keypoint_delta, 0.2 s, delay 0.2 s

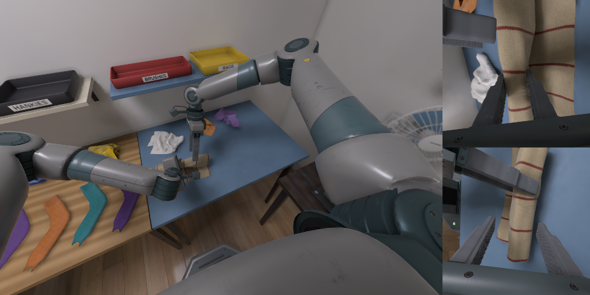R -126 531 420, -12 93 -34, -34 28 90, 69. L -192 576 389, -12 66 74, 23 74 -63, 32. Base. Head -23 49. Camera 646, 0 76 65, 100 0 0

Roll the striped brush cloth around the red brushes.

R521498497482506513484493508 L489482528518527452515553461 B500500500
